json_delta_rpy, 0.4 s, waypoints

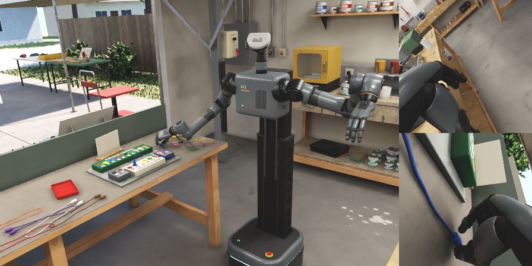R 274 -678 24, -22 -66 -72, 84 -50 20, 9, tips 17 28 123, 25 65 125, 6 44 75, -13 40 67. L 332 635 360, 0 0 -100, -100 0 0, 96, tips 17 13 122, 29 -106 123, 6 -107 125, -18 -107 121. Base. Camera 1761 1093 879, -69 -65 -33, -67 74 -6

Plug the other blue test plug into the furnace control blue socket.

{"right": {"position": {"x": -0.2, "y": -0.2, "z": -7.3}, "thumb": {"thumb_x": -0.3, "thumb_y": -0.3, "thumb_z": 0.0}, "index": {"index_x": -0.1, "index_y": -0.1, "index_z": 0.2}, "middle": {"middle_x": 0.0, "middle_y": -0.8, "middle_z": -0.7}, "ring": {"ring_x": -0.2, "ring_y": 0.7, "ring_z": 0.2}}, "left": {"position": {"x": -0.2, "y": 0.1, "z": 0.0}}, "base": {"forward": -0.1, "left": 0.0, "turn_left": 0.0}}
